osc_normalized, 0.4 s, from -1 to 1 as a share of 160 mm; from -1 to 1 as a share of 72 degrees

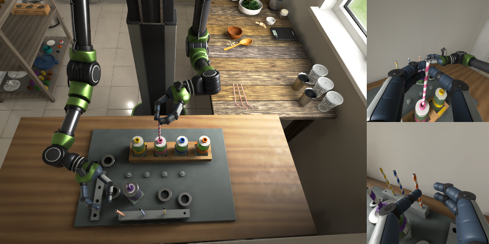R 754 -152 1021, 85 49 -21, 50 -87 0, 24, tips 0 -21 145, 12 20 147, -12 20 147. L 503 49 1174, 78 -59 -18, -60 -80 1, 3, tips 0 10 146, 12 -10 147, -12 -11 147. Base. Camera 890 77 1808, -50 7 -86, 4 100 6

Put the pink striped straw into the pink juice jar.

[0.000, 0.000, 0.000, 0.000, 0.000, 0.000, 0.63, 0.000, 0.000, 0.000, 0.000, 0.000, 0.000, 0.000, 0.000, 0.000, -0.001, 0.003, -0.146, 0.000, 0.000, 0.000, 1.00, 0.000, 0.000, 0.000, 0.000, 0.000, 0.000, 0.000, 0.000, 0.000, 0.000, 0.000, 0.000]
